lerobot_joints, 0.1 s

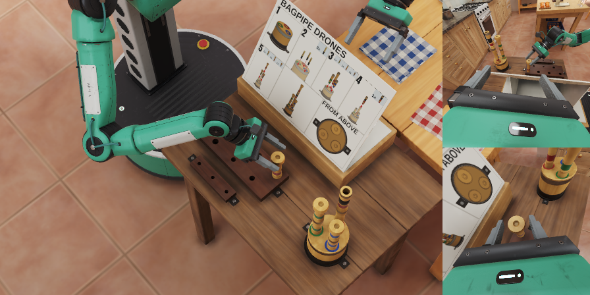R joints 35 31 -34 110 -143 70 15, 671 -140 140, 66 38 -64, 50 -87 0, 56. L joints 62 32 -27 86 101 -80 126, 692 154 380, 18 -89 -42, -96 -8 -25, 110. Torso joints 568. Camera 1273 -771 1952, -36 27 -89, 68 74 -5
{"right_j1.pos": 35.3, "right_j2.pos": 31.0, "right_j3.pos": -34.1, "right_j4.pos": 110.4, "right_j5.pos": -143.1, "right_j6.pos": 69.6, "right_j7.pos": 14.8, "right_grip.pos": 51, "left_j1.pos": 61.9, "left_j2.pos": 32.1, "left_j3.pos": -27.0, "left_j4.pos": 85.8, "left_j5.pos": 100.6, "left_j6.pos": -80.4, "left_j7.pos": 126.0, "left_grip.pos": 100, "t1.pos": 567.6}

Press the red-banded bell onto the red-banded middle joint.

{"right_j1.pos": 34.6, "right_j2.pos": 30.7, "right_j3.pos": -34.5, "right_j4.pos": 109.4, "right_j5.pos": -143.9, "right_j6.pos": 68.2, "right_j7.pos": 14.3, "right_grip.pos": 51, "left_j1.pos": 61.9, "left_j2.pos": 32.1, "left_j3.pos": -27.0, "left_j4.pos": 85.8, "left_j5.pos": 100.6, "left_j6.pos": -80.4, "left_j7.pos": 126.0, "left_grip.pos": 100, "t1.pos": 567.7}
